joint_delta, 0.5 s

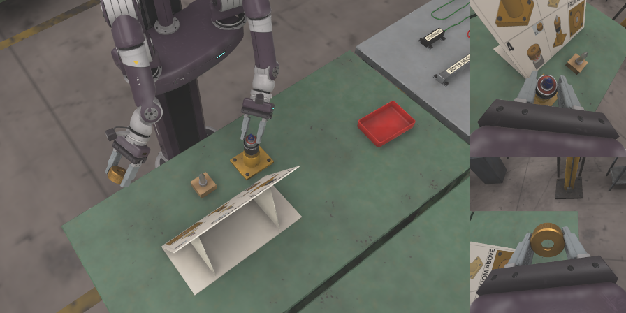R joints 25 -5 49 108 -93 39 -39, 335 -469 241, 9 -73 -67, -99 -13 1, 58. L joints -18 12 59 90 122 37 21, 447 -54 151, 38 -65 -65, -87 -50 -1, 41. Torso joints 805. Base. Camera 1102 -610 1379, -44 32 -84, 65 76 -5

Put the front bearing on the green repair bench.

R499499500501501501500490 L527405423606406472602490 B500500500
